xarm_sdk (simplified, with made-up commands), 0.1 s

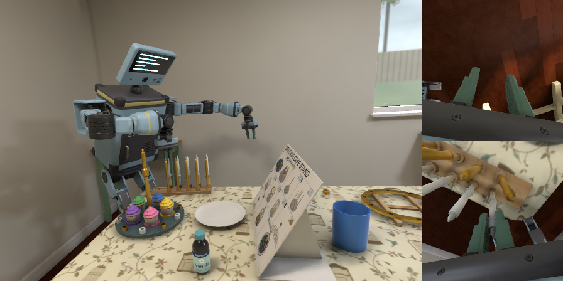R 375 -51 160, -2 0 -100, -31 -95 1, 10. L 448 708 152, 8 9 -99, 100 -1 8, 40. Base. Camera 1247 -778 470, -61 77 -19, 79 61 -6
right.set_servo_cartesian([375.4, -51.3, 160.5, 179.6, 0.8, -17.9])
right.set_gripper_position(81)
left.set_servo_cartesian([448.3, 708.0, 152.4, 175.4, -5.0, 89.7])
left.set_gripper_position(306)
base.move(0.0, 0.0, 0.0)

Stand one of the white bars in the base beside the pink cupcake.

right.set_servo_cartesian([375.4, -51.8, 194.0, 179.7, 0.7, -17.9])
right.set_gripper_position(3)
left.set_servo_cartesian([448.3, 708.0, 152.5, 175.4, -5.0, 89.7])
base.move(0.1, -0.1, 0.0)
